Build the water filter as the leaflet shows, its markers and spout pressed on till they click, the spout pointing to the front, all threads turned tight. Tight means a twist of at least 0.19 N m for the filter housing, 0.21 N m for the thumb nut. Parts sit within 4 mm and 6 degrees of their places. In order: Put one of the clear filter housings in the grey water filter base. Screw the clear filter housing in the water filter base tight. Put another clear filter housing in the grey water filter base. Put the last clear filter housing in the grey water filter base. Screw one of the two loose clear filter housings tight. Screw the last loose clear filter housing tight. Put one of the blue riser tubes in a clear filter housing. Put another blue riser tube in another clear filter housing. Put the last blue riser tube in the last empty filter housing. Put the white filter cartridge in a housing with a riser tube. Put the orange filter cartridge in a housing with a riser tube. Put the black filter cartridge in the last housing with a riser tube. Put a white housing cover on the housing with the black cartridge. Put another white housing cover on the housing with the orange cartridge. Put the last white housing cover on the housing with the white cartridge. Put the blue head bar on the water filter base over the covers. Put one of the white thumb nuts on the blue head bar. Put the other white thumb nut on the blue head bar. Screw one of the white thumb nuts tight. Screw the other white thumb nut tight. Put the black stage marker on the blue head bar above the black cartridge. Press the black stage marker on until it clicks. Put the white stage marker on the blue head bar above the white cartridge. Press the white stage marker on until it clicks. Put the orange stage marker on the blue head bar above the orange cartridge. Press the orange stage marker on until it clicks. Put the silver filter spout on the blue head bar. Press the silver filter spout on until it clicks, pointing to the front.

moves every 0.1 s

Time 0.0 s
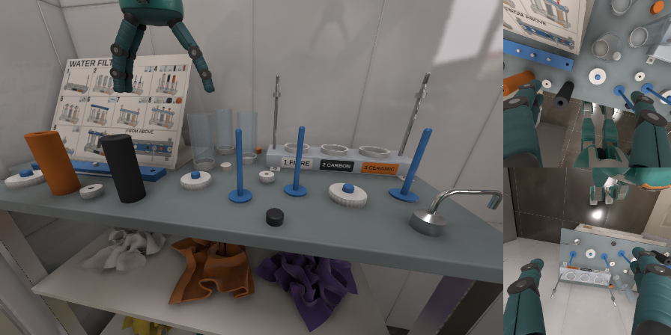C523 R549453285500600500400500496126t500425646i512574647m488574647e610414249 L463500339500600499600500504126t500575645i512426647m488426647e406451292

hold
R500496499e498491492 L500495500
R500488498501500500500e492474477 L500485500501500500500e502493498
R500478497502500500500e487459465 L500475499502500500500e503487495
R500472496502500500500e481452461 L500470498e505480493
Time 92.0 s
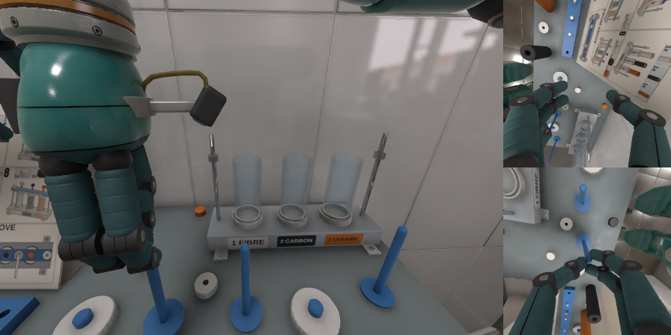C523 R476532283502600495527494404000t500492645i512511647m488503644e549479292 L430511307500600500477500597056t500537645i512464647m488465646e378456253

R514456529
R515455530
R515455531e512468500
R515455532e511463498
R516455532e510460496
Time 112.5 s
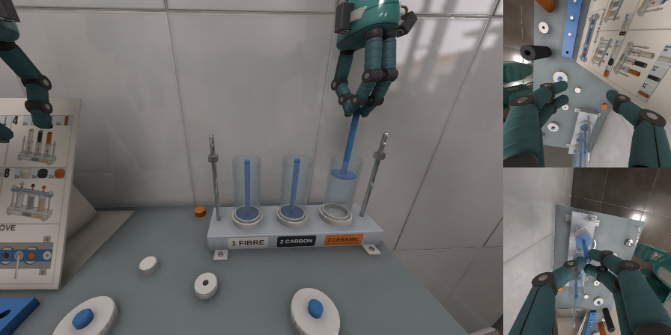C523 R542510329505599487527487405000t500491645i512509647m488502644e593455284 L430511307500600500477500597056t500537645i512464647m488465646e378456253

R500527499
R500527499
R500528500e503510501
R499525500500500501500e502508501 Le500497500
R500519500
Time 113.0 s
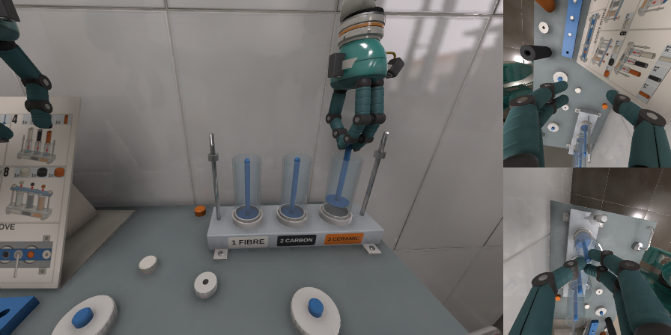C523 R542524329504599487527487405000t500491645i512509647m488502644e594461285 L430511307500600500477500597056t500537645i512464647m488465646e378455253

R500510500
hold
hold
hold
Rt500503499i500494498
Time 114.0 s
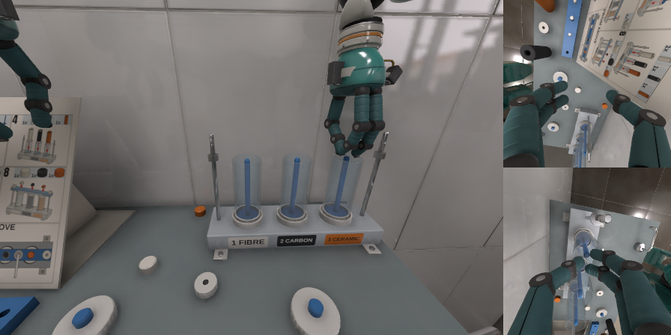C523 R542526329504599487527487405005t500487645i512513647m488505644e595463285 L430511307500600500477500597056t500537645i512464647m488465646e378455253

Rt500495500i500505499m500510502
Ri500503500m500509502
hold
Rm500503501
R503497497501500500500i500499500 L495502498t500499500i500501500m500501500
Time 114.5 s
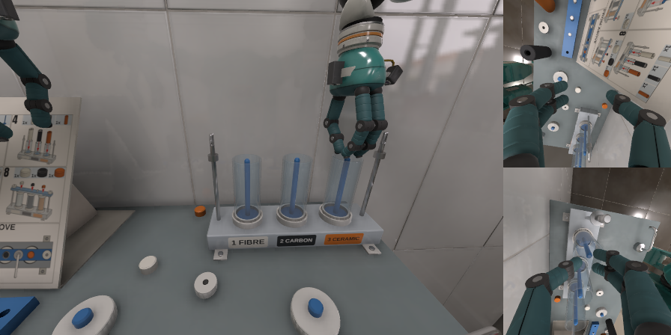C523 R542526328504599487527487405015t500484645i512517647m488515646e595463285 L429511307500600500477500597056t500537645i512464647m488465646e378455253

R508491490502500500500t500498500 L486504494500497500500
R516484480503500500500t500499500m500501500 L473507488500494500500
R525478470504500501500 L460510481500491500500
R531475463505500501500 L450513476500489500500
R533477460505500501500 L447514475500488500500
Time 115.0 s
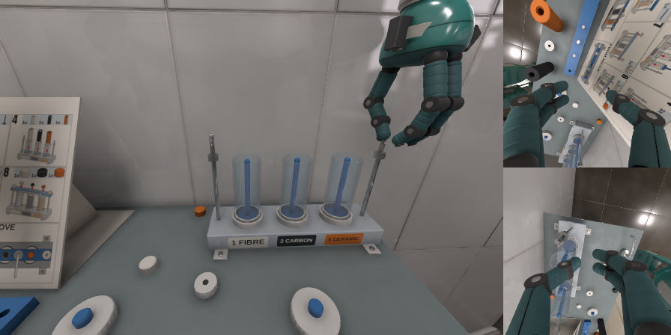C523 R554515315503600496527495404016t500483645i512516647m488516647e610456274 L410516298500600500463500593054t500536645i512464647m488465646e370455238

R529483465504500501500 L446515475499488500500
R521488474503500501500 L445516474499488500500
R512494485 L445515475500488500500
R505497495 L446515475500488500500
L445515475500488501500
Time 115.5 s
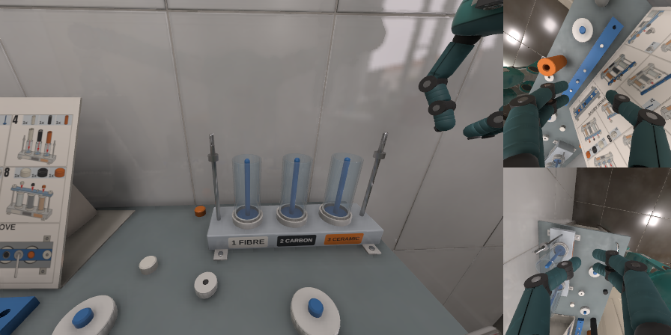C523 R562511305501600500527499404016t500483645i512516647m488516647e622452261 L380525284501600499443501582054t500536645i512465647m488465646e364451215

L446514476500488501500
L446514476500488500500
L446515475500488500500
L446515475500488500500
L449513477500489501500
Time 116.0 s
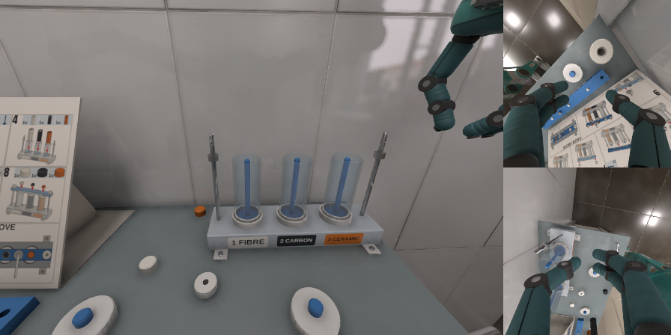C523 R562511305501600499527499404016t500483645i512516647m488516647e622452261 L351533271501600499426501567054t500536645i512465647m488465646e365447203

L457511481500491501500
L469508486500493500500
L482505491500496500500
hold
hold
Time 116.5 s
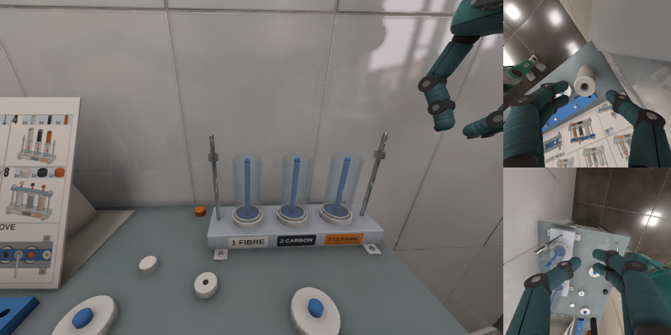C523 R562511305501600499527499404016t500483645i512516647m488516647e622452261 L339536266501600499420501560054t500536645i512465647m488465646e365447202

hold
L500500500
L500501500
L501508500
L503515499
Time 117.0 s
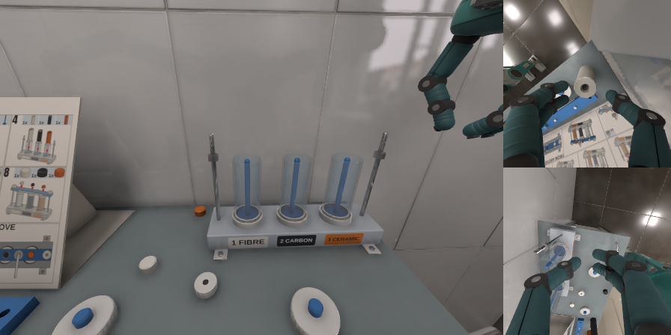C523 R562511305501600499527499404016t500483645i512516647m488516647e622452261 L340538266501600499420501560054t500536645i512465647m488465646e365448203

L502517499
L501516499
L500510500
hold
L500500500500500501500
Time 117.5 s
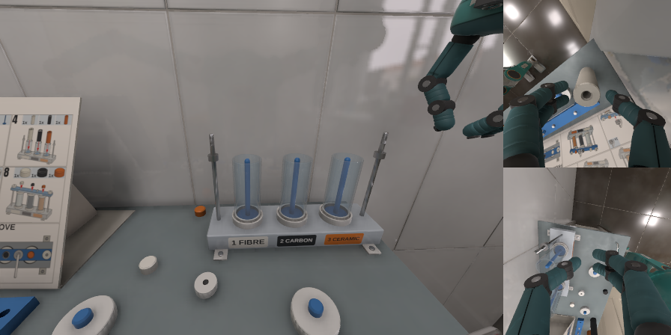C523 R562511305501600499527499404016t500483645i512516647m488516647e622452261 L340543265501600499420501560054t500536645i512465647m488465646e364449204

Lt500496500i500505500m500504500
Lt500488500i500512500m500512500
Lt500488500i500512500
Lt500498500i500502500m500501500
Lt500495499i500505499m500504500
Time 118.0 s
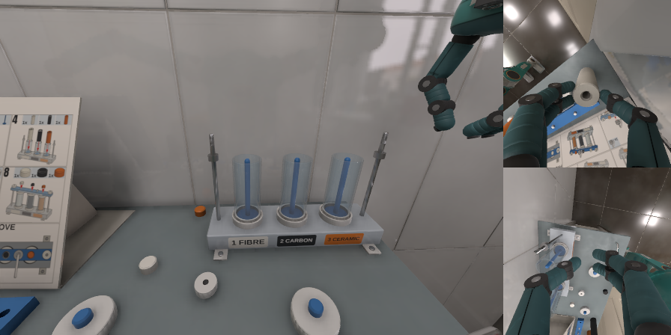C523 R562511305501600499527499404016t500483645i512516647m488516647e622452261 L340543265500600499420501560037t500528646i512474647m488473647e364449204

Lt500491497i500507498m500507498
Lt500487497i500510498m500510498
hold
Li500508498m500509498
hold
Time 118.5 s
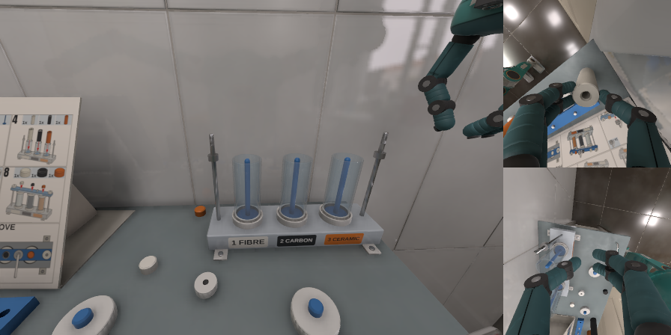C523 R562511305501600499527499404016t500483645i512516647m488516647e622452261 L340543265500600499420501560032t500525645i512476647m488475646e364449204

hold
L502492501
L506484503
L518478507500501500500
L532477511500502500500
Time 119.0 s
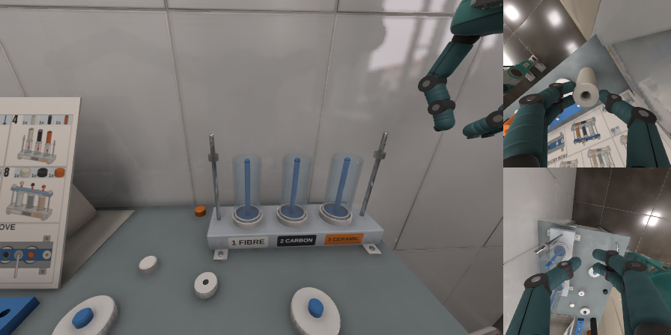C523 R562511305501600499527499404016t500483645i512516647m488516647e622452261 L346536267500600499421500561031t500525645i512476646m488476646e365447203

L544476517500503499500
L550477520499504499500
L553478521499505500500
L552479520500504500500
L552479520500504499500
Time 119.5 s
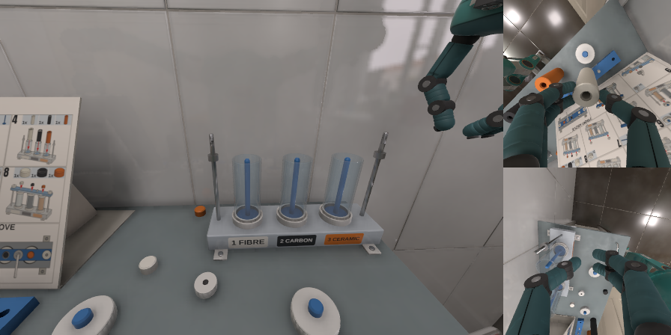C523 R562511305502600499527499404016t500483645i512516647m488516647e622452261 L373524278500600499426501567031t500525645i512476646m488476646e365447205

R500500499 L552479520500504499500
L553479521500504500500e500506529
L553480521500504500500e502505535
L556479522500505499500
L555481521499505499500
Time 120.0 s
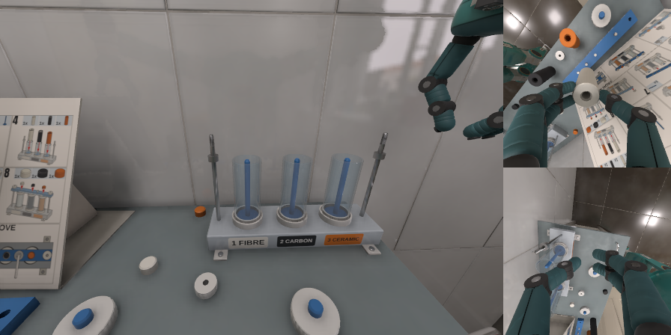C523 R562511305502600499527499404016t500483645i512516647m488516647e622452261 L401513289500600499431501573031t500525645i512476646m488476646e365451221

L554480521499504499500
L554480521500504500500
L554481521500504500500
L553481521500504500500
L554481521500505499500e530495545
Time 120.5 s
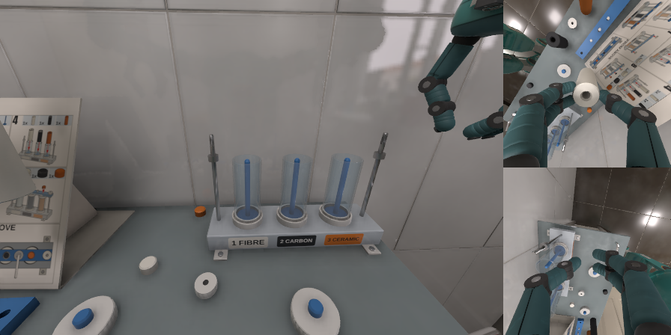C523 R562511305502600499527499404016t500483645i512516647m488516647e622452261 L431503300500600498437501578031t500525645i512476646m488476646e375453248

L554481521500505499500e534492542
L554481520501504500500
L554482520500504500500
L554480521500504500500
L554481521501504500500
